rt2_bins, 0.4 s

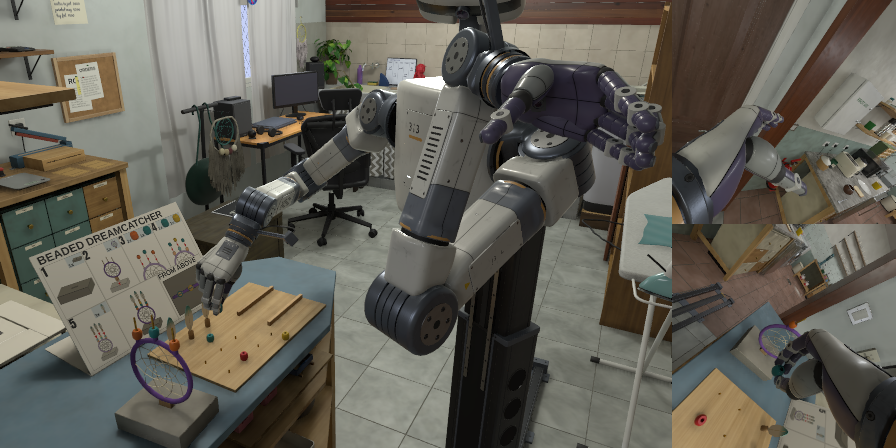R 504 -211 1044, 27 -14 -95, 76 63 12, 8, tips 13 33 124, 24 60 126, 7 54 124, -10 42 57, -21 41 52. L 382 452 1522, 77 56 -30, 55 -82 -13, 96, tips 15 12 123, 21 -106 124, 4 -106 125, -13 -107 122, -28 -104 102. Base. Camera 764 723 1620, -47 -79 -39, -86 51 -1

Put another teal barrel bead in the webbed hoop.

0 190 132 163 128 129 125 255 128 128 128 128 128 128 128 129 128 128 128 128 128 128 128 128 128 128 128 128 128 0 128 128 128 128 128 128 128 128 128 128 128 128 128 128 128 128 128 128
